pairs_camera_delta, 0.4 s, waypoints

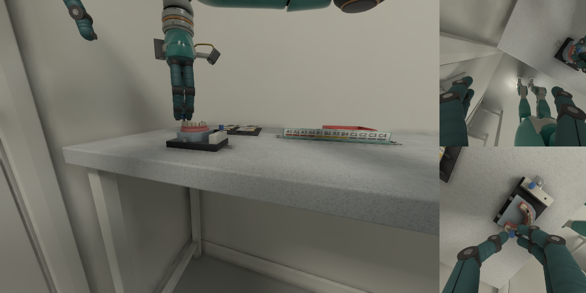R -82 -75 322, -1 97 24, 33 23 -92, 13, tips 0 -15 145, 12 15 147, -12 14 146. L -267 -169 204, 0 97 24, 99 -2 10, 126, tips 0 75 145, 12 -74 147, -12 -74 147. Base. Camera 78, 0 -97 -24

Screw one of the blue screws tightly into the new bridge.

R: position x=+2 y=+1 z=-2 rotation rx=+0.8 ry=-41.2 rz=-10.4 grip=-10 thumb thumb_x=+0 thumb_y=+5 thumb_z=+0 index index_x=+0 index_y=-5 index_z=+0 middle middle_x=+0 middle_y=-5 middle_z=+0 | L: position x=+0 y=+0 z=+0 | base forward=+0 left=+0 turn_left=+0.0
